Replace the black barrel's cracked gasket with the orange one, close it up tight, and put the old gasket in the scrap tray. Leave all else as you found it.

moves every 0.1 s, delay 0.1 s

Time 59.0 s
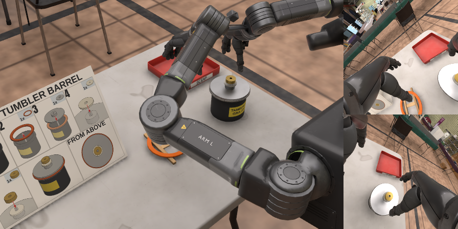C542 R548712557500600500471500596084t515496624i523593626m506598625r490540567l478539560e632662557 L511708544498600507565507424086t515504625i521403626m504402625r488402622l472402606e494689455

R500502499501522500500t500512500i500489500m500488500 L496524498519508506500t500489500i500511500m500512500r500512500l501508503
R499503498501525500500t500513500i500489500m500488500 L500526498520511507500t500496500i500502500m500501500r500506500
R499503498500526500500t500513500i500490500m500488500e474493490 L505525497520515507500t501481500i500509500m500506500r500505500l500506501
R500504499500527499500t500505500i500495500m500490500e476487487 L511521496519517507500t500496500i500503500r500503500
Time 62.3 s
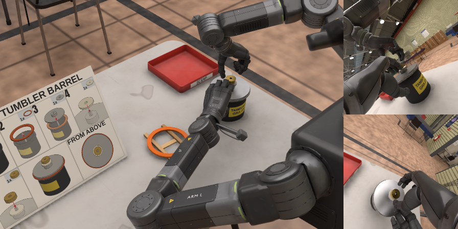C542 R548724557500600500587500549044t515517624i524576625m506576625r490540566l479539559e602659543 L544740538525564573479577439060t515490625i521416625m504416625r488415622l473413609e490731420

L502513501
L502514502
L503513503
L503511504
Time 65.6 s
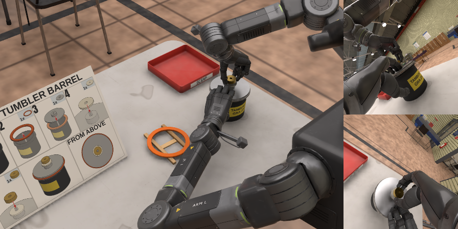C542 R549731557500600500580500560028t515524624i524567625m506567626r490540566l479539559e603661545 L545745540525560576480580443061t515491625i521415626m504414625r487416622l473413609e495740420

Rt504535486i498483494m499483492l501500497 Lm500519497
Rt505535486i498481494m499481492r500500497
Rr500500497l501500498 Li500514499
Rt505532488i497483495m500484494l500500498 Lr500499500
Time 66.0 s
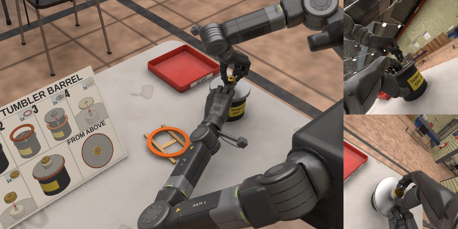C542 R548731557500600500580500560025t514526624i525566625m505565625r490540562l479539556e603661545 L545745540525560576480580443060t515491625i521416625m504415625r487416622l473413609e495740420

Rt504525492i497487496m501488496r500500497l500500498 Li500514499m501519497
Rl500500498
Rm501488495r500501497l500501498 Lm501520497
R501500501500499500500t504531489i498484495m500485493l500501498
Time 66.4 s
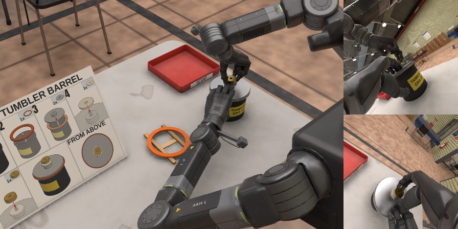C542 R549731557500600500580500560026t514525624i523567625m506566626r490540559l479540553e603661545 L545745540525560576480580443060t515491625i521416625m504415625r487415622l473413609e495740420

R501500501500492500500t505534486i498483494m499483492
R500500501500484500500t505536486i498482494m499482492r499501498l500501499
R500499502500473500500l500501499e514489503
R500499502500465500500m500484493r500501499 Lm500520496
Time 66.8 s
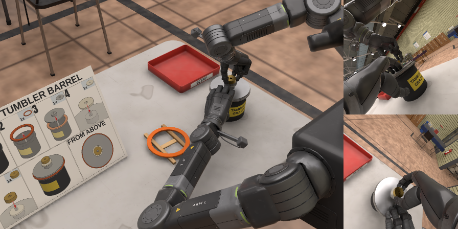C542 R549731557501600500566500575025t518526624i524567625m505564625r490542557l478541552e606659546 L545745540525560576480580443060t515491625i521416625m504415625r487415622l473413609e495740420

R500500502500457501500
R500500503499453501500t497535485i497481493r500502499e534491512 Lm501521496
R499500503499451500500t493534486i497480493m501487494l500501500
R498499502500450500500t490534485
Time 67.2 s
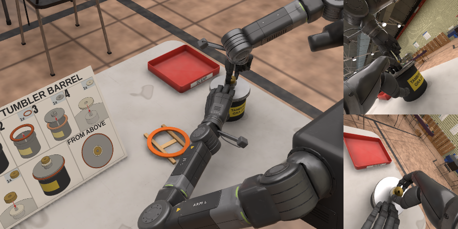C542 R549731557501600499511500599022t525527624i524567625m504562624r490543556l478541551e618656550 L545745540525560576480580443060t515491625i521416625m504415625r487415622l473413609e495740420

R498499502500449501500t489534485e546503515
R500500502500450501500
R501500502500451501500t498534486i497482494m501483493e545510512 Li500513500
R501500502500452500500t500526491i497487496m500486495
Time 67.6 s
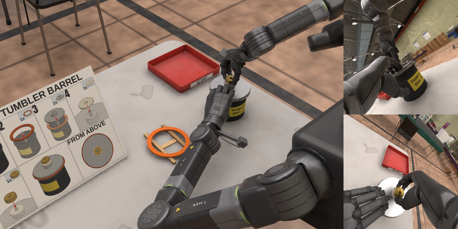C542 R548731557500600500445500584024t513527624i525565625m506566625r490543556l478542551e635658556 L545745540525560576480580443060t515491625i521416625m504415625r487415622l473413609e495740420

R501500502499453500500t501509498i499496499m500495498
R501500502499455500500t502499500i499501500m499500500e531515507
R501500502499457501500t501499500i500502500m500501500 Lm500521496
R501500502499459501500
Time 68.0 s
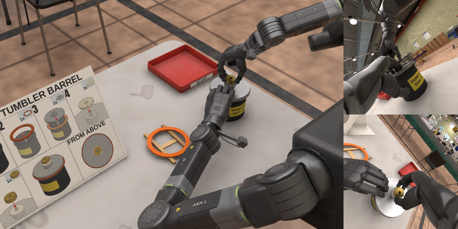C542 R548730557501600500406501535028t515524624i525568626m505567626r490543556l478542551e647664559 L545745540525560576480580443060t515491625i521416625m504415625r487415622l473413609e495740420

R500500501499461501500e509526508
R500500501500465501500e504535509 Li500513499
R500500501500478501500t500505499i498497499m501497498r500497510l501497508 Lm501522496
R500500501500490500500t501510498i498495499m501495498r500497508l501497507 Li500512499
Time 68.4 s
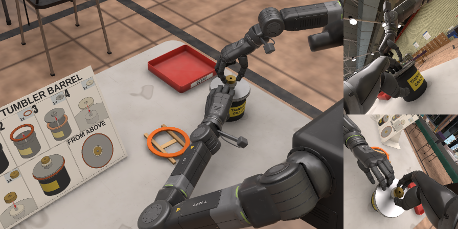C542 R548730557500600500400500491029t515524624i525569625m505568626r490542558l478541553e650675562 L545745540525560576480580443059t515491625i521416625m504415625r487415622l473413609e495740420

R500500501t501514497i498493498m501493497r500499503l501499502
R500500501t501512497m500494498r500500497
Rr500500498l501500498
R500500501499510500500t500505499i500497499m500497499r500500501l500500501 Li500511500
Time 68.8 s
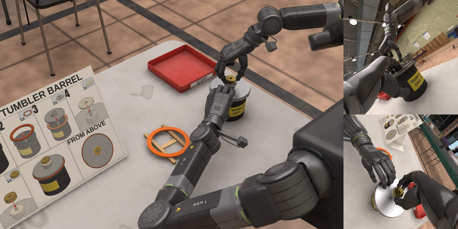C542 R548730558500600500401500489027t515526624i524568625m506567625r490541560l479540555e649675562 L545745540525560576480580443060t515491625i521416625m504415625r487415622l473413609e495740420

R500500501500525500500t500499500i500500501m500501500r500500502
R501500501500536500500t500499500i500501500r500500502l500500502
R501500500500541500500t500498500i500502500m500502500
R500501500500544500500t501498500i500502500m500502500
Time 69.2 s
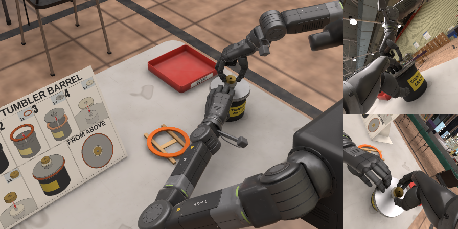C542 R549730557500600500405500530031t515524624i524570625m506569625r490541563l479540557e649669560 L545745540525560576480580443060t515491625i521416625m504415625r487415622l473413609e495740420

R499500501500547500500t501497500i500503500m500503500
R499500501500552500500
R499500501500557500500m500502500r500500501e453485491 Li500511500
R500500500500560499500t500499500r500500502l500500501
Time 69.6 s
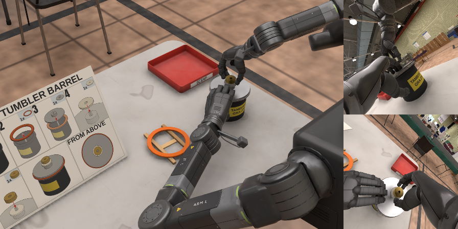C542 R549730557500600500446500584036t516521624i524573625m506572625r490541563l479540557e637664558 L545745540525560576480580443060t515491625i521416625m504415625r487415622l473413609e495740420

R500500501500562499500l500500502e443489484
R500500501500561499500r500500502
R500501500499562499500i499500500e447501482 Lm501523496
R500501500499560499500
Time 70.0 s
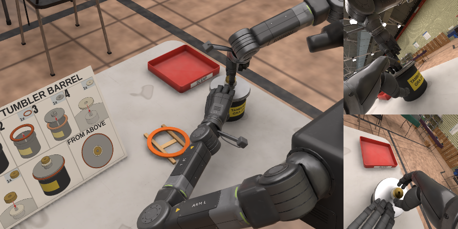C542 R549730558500600500528500596037t515521624i524573625m506573625r490541565l479540559e616662552 L545745540525560576480580443060t515491625i521416625m504415625r487415622l473413609e495740420

R501501500499560499500t500502500i500497500m500497500e457498478 Le499496502
R501502500499561499500t500504500i500495500m500495500e462502479
R500499500500553500500i500495500m500495500
R500500501500514500500t500504500i500496500 L501519502
